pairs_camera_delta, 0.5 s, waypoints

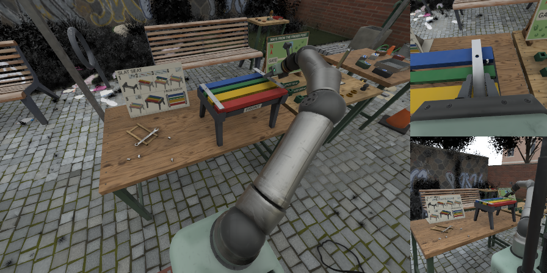R 355 -342 830, -29 -3 96, 92 -30 27, 26. Camera 679, 0 -67 -75

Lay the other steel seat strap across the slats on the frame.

position x=+20 y=-1 z=+6 rotation rx=+0.0 ry=+0.1 rz=+0.1 grip=-26
